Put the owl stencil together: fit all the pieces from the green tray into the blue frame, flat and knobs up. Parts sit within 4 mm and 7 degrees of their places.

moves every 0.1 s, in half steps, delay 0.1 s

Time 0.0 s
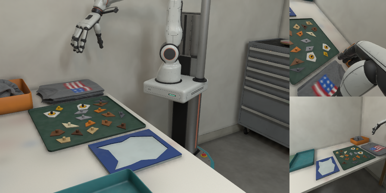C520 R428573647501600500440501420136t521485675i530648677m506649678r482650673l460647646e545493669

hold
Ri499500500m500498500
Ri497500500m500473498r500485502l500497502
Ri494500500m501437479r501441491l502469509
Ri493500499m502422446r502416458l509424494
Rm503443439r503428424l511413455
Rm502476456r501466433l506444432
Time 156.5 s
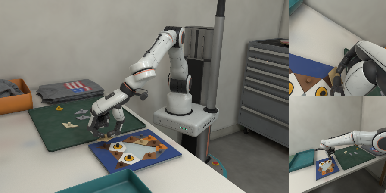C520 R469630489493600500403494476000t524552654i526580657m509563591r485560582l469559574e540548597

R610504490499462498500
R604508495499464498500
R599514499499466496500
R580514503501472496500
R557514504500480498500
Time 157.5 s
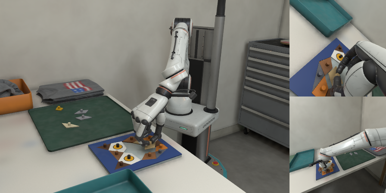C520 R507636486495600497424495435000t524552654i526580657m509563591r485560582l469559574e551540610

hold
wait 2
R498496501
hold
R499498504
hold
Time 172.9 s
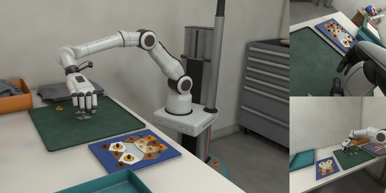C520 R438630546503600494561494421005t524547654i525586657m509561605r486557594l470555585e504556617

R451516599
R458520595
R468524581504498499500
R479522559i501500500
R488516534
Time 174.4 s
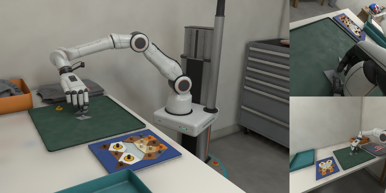C520 R424640576504600497562495422005t524547654i525587657m509561605r486557594l470555585e495560627

R502512500t500504501i501494500
R501506502t500504500
Rt500504500i501494499
Rt500503500i500494500
Rt500500499i500498499r500500499
Rt500502498i500497498m500500496r500500496l501501497
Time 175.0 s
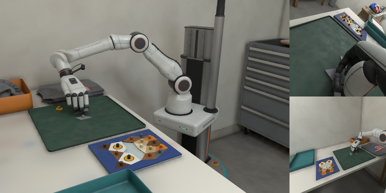C520 R424642576504600496562495422000t524551655i526581657m509561605r486557594l470555585e495560627

Rm500500495l501501496
R502500500t501505498i501495498r500500496
Rm500500495r500500496l501501496
Rm500500496r500500496
Rm500500496r500501496l500501497
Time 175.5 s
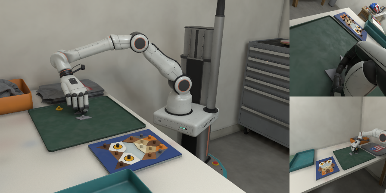C520 R424642576504600496562495422000t524551654i526580657m509561599r486557589l470556580e495561627

Rt500504499m500500496r500501496l500500497
hold
R502490500m500501497r499501497l500501497
R502480500
R505466497500502500500t501504498i500496498m500502498r499502498
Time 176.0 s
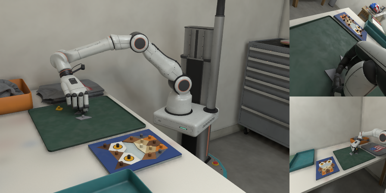C520 R424642576504600497562495422000t524551655i526580657m509562593r486558583l470557575e495560627

R507458489500504500500
R511458472500512500500
R520462451500522500500t500503499i500497499m500500501
R532472428500530502500t500502499i500498499m500499503r500500502l501500502
R542484411500538502500r500499502
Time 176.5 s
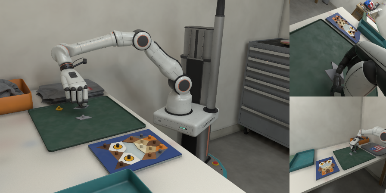C520 R426632570504600497554495416000t524551654i526580657m509564592r486560582l469558574e499556626

R551492401498544501500t501503499i501497498
R556494398497546503500t501504499i501496498
R562496398497546503500m500500499r500501499l500500499
R568496399497546503500m500501498r500501498
R573496403497548503500
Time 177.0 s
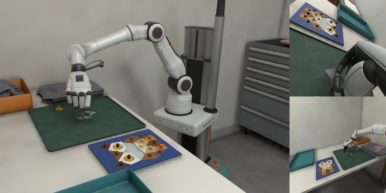C520 R439630543502600497517497402000t525551655i526580657m509563594r486559584l470558576e516546622

R576496407495546505500l500501499
R576496416495542505500
R572496425497538503500
R566498434497534503500
R561500443497530503500
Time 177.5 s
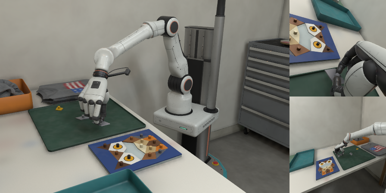C520 R458630518500600497476497403000t525551655i526580657m509564592r486560582l469559574e534539622

R560502449498528501500
R557504452498526501500
R556506454498524501500
R557506458498524501500
R559508459500526502500
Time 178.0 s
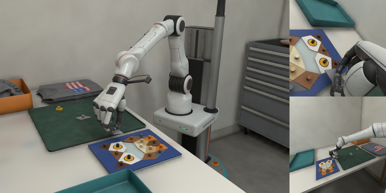C520 R473632504498600496451496413000t525551655i526580657m509564592r486560582l469559574e541538620

R555510460500524502500
R554512464500522500500
R539512476500516500500
R519508488500508500500
R507504498
